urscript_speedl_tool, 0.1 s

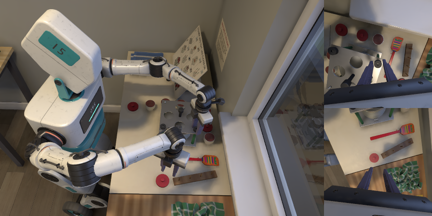R 76 980 445, 0 100 0, 91 0 -42, 40. L 218 1019 684, 0 100 0, 36 0 -93, 35. Base. Camera 1172, 4 78 62, 100 -5 0

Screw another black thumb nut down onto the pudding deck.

speedl(in_tool([0.000, 0.000, 0.000, 0.00, 0.00, 0.00]), a=5) # right
rq_move(175) # right
speedl(in_tool([0.000, 0.000, 0.000, 0.00, 0.01, -2.10]), a=5) # left
rq_move(185) # left
set_base([0.000, 0.000, 0.00])
